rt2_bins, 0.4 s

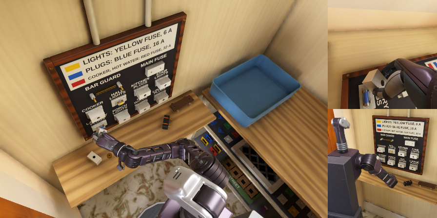R 542 -53 1001, 81 -27 -52, 57 56 60, 29, tips 13 16 105, 20 58 105, 8 58 105, -9 36 47, -18 35 43. Base. Camera 95 136 1906, 31 -46 -83, -76 -65 8

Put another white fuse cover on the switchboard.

0 114 82 157 181 64 81 210 128 128 128 128 128 128 128 128 128 128 128 128 128 128 128 128 128 128
